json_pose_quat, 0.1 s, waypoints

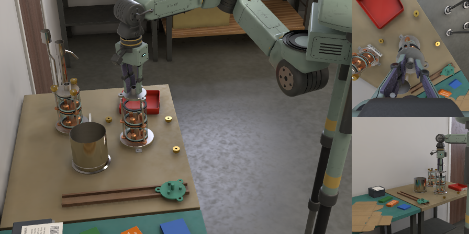R 719 19 207, -1 1 -100, -94 33 1, 21. Base. Camera 267 1300 1026, 20 -80 -57, -97 -24 0
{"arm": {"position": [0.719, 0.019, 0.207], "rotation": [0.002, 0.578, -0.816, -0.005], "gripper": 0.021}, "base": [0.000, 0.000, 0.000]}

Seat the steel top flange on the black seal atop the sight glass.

{"arm": {"position": [0.719, 0.016, 0.201], "rotation": [0.000, 0.559, -0.829, 0.001], "gripper": 0.012}}
